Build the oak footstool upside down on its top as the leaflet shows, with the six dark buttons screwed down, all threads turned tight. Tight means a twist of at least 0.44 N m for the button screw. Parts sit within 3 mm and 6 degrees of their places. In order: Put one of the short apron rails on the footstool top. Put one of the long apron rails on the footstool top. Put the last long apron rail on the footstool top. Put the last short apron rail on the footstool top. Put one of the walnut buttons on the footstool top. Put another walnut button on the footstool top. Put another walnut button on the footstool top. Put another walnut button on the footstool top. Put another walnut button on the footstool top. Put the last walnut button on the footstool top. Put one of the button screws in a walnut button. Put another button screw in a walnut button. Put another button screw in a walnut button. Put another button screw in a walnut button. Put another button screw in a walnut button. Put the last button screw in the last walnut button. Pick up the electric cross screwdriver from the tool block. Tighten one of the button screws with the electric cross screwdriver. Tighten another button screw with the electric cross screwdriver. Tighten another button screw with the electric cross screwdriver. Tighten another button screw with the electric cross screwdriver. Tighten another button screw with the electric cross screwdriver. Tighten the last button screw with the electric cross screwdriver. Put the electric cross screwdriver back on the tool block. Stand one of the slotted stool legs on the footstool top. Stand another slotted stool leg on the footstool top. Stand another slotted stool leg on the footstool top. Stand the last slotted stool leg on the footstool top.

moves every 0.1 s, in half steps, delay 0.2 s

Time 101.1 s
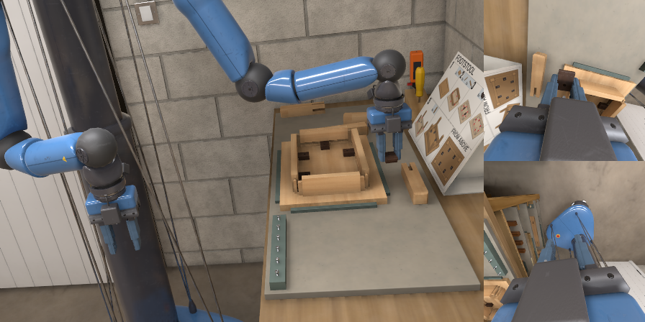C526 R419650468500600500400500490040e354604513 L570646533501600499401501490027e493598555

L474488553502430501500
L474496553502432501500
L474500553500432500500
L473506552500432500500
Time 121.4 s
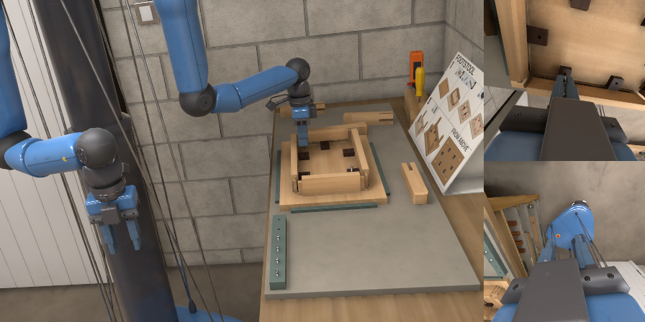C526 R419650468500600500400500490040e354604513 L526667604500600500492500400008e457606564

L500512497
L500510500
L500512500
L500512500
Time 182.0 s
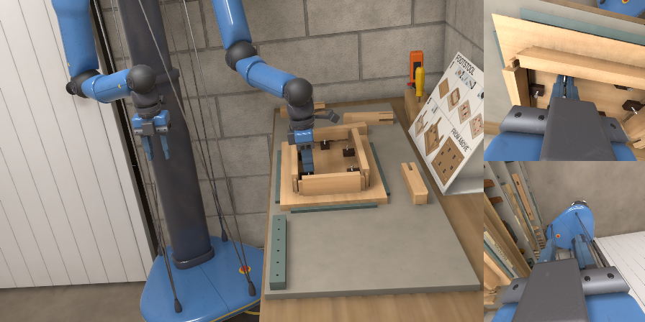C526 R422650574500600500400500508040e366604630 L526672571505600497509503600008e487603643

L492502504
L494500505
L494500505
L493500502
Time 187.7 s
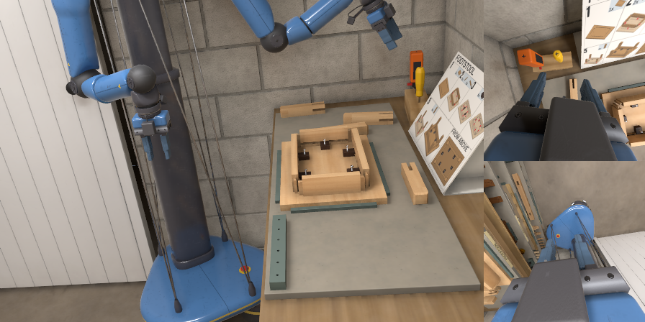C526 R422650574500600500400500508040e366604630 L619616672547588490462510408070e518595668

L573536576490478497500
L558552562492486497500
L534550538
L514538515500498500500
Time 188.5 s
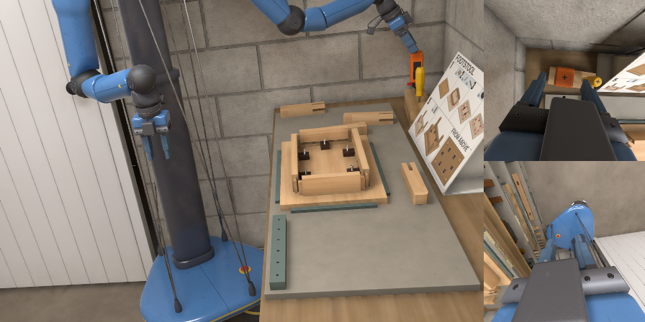C526 R422650574500600500400500508040e366604630 L636629691550586491480501402070e530587676

hold
hold
L502500501
hold
hold
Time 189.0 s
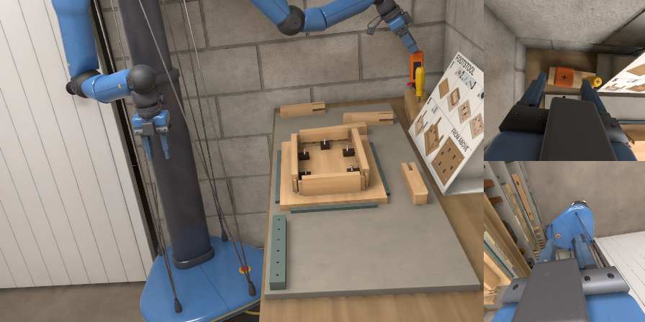C526 R422650574500600500400500508040e366604630 L636629691550586491480501402070e530587676

hold
L503516500499500502490
L507532498
L514544495497500500500
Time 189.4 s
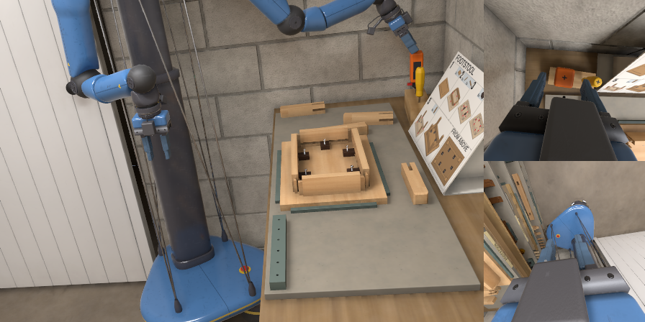C526 R422650574500600500400500508040e366604630 L637631691550586490480501402070e531587677

L519554495
L521558496
L518554496
L515544496
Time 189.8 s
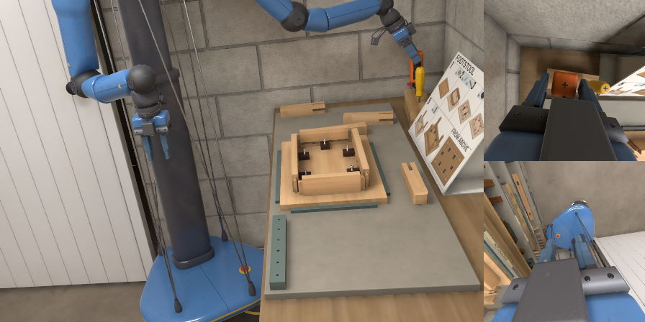C526 R422650574500600500400500508040e366604630 L641642690549586489480499402060e535583677

L511532498
L506516499
hold
L500498500
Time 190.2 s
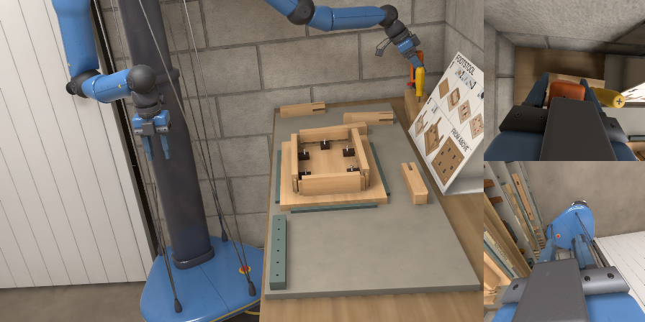C526 R422650574500600500400500508040e366604630 L643650689549586489480499402060e539579678

hold
L500500500500500500460
L500500500500500500460
L500498500500500500460
hold
L500500500500500500460
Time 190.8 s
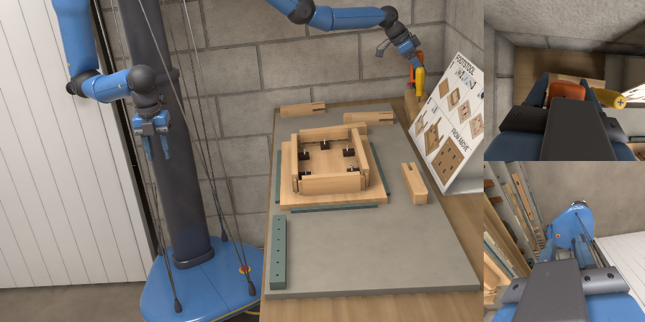C526 R422650574500600500400500508040e366604630 L643650689549586489480499402047e539579677

L499500502500500500490
L499500502500500500490
L500500500502500501490
hold
hold
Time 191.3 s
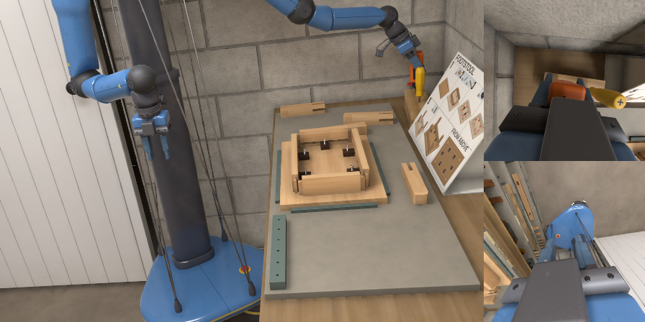C526 R422650574500600500400500508040e366604630 L643650689549586489480500402046e539579677

L499500502500500500500
hold
hold
hold
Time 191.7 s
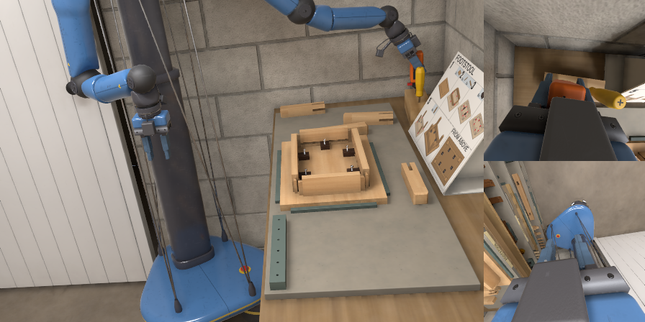C526 R422650574500600500400500508040e366604630 L643650689549586489480499402046e539579678

L500482500
L500462500
L500434500
L498414499
L489398494
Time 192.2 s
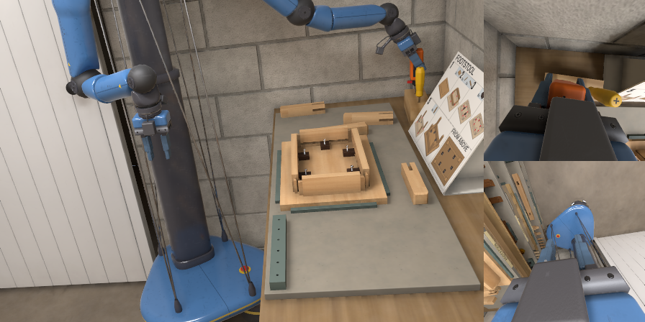C526 R422650574500600500400500508040e366604630 L643645689549587490480500402046e537581677

L479396484
L453412462500498500500
L428432443
L411458432500498500500
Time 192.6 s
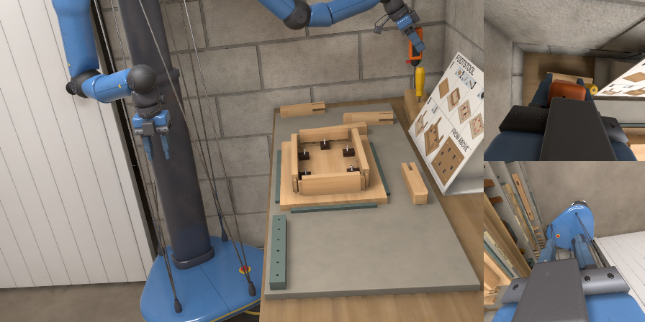C526 R422649574500600500400500508040e366604630 L640624687549586490480500402046e532586675

L404476425
L401488422500498500500
L400494424500496500500
L401498425499496502500
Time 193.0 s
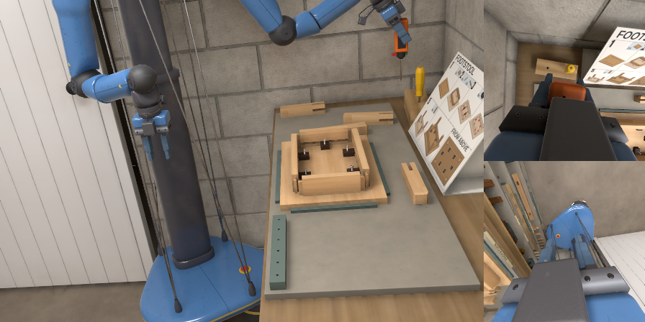C526 R422650574500600500400500508040e366604630 L620616672550586491482500402046e516597667

L401500425497496500500
L401500425
L400500424500498500500
L400498424500496500500
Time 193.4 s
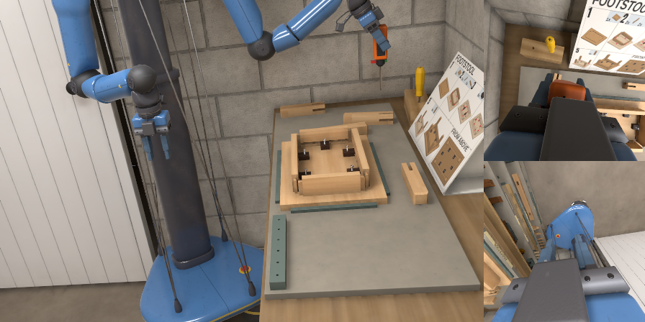C526 R422650574500600500400500508040e366604630 L598615655550586493485500401046e497603661

L400498424500496500500
L401502425
L401504425499498502500
L401512425499496502500
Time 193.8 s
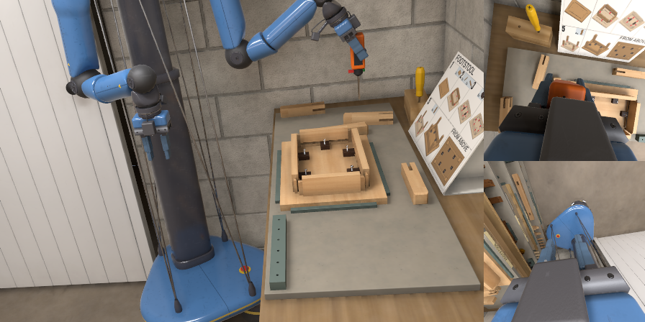C526 R422650574500600500400500508040e366604630 L577615639550586495488501401046e479606662

L404524427
L417546437
L433562449498500499500
L460558470
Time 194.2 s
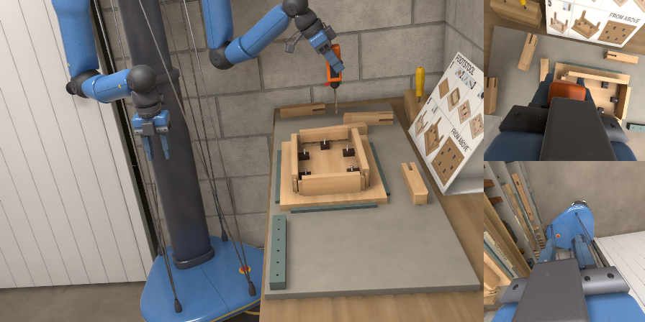C526 R422650574500600500400500508040e366604630 L556620623550586496490501400046e468605669

L484542488499500502500
L495522496
hold
hold
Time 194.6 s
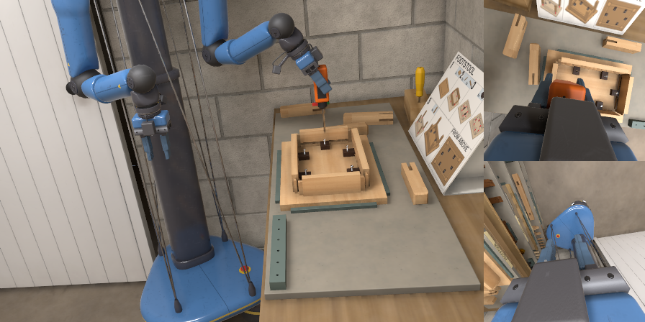C526 R422650574500600500400500508040e366604630 L549631617550586495491500400046e465604674

hold
hold
hold
L498498499
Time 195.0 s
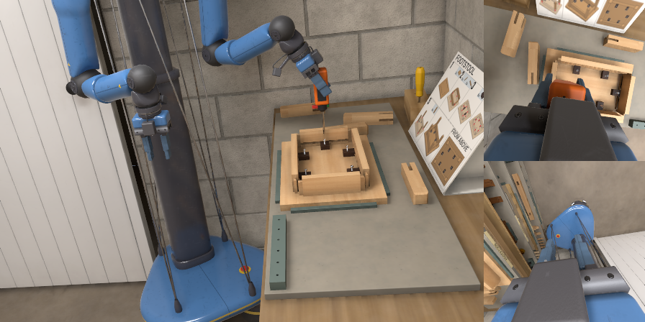C526 R422650574500600500400500508040e366604630 L549631617550586495491500400046e465604674

hold
hold
hold
L499506502
L500514503
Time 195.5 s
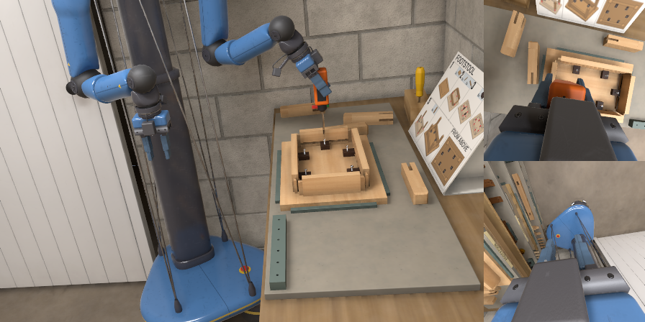C526 R422650574500600500400500508040e366604630 L549631617550586495491500400046e465604674

L500514503
L500510500
L500510500
L499510502
